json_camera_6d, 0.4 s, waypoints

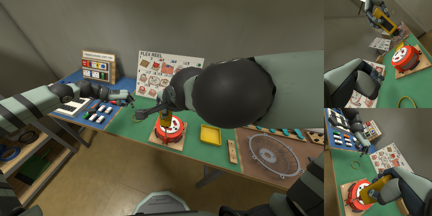R 2 17 369, -7 67 74, -21 -74 65, 24, tips 16 22 103, 22 51 103, 0 68 105, -12 63 102. L -146 -9 527, 41 56 72, -88 43 17, 0, tips 17 -37 67, 15 -40 104, 5 -37 62, -9 -34 55. Base. Camera 521, 0 -69 -72
{"right": {"position": [0.002, 0.017, 0.369], "rotation": [-0.976, 0.108, -0.189, -0.206, -0.735, 0.646], "gripper": 0.024, "thumb": [0.016, 0.022, 0.103], "index": [0.022, 0.051, 0.103], "middle": [0.000, 0.068, 0.105], "ring": [-0.012, 0.063, 0.102]}, "left": {"position": [-0.146, -0.009, 0.527], "rotation": [0.216, 0.708, -0.673, -0.885, 0.433, 0.172], "gripper": 0.000, "thumb": [0.017, -0.037, 0.067], "index": [0.015, -0.040, 0.104], "middle": [0.005, -0.037, 0.062], "ring": [-0.009, -0.034, 0.055]}, "base": [0.000, 0.000, 0.000]}

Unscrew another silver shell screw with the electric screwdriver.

{"right": {"position": [0.003, 0.021, 0.373], "rotation": [-0.976, 0.109, -0.188, -0.207, -0.725, 0.657], "gripper": 0.010, "thumb": [0.019, 0.062, 0.080], "index": [0.017, 0.034, 0.094], "middle": [0.003, 0.046, 0.099], "ring": [-0.010, 0.054, 0.101]}, "left": {"position": [-0.146, -0.010, 0.528], "rotation": [0.216, 0.707, -0.673, -0.885, 0.433, 0.171], "gripper": 0.000, "thumb": [0.017, -0.037, 0.067], "index": [0.014, -0.041, 0.105], "middle": [0.005, -0.036, 0.063], "ring": [-0.009, -0.034, 0.055]}, "base": [0.000, 0.000, 0.000]}
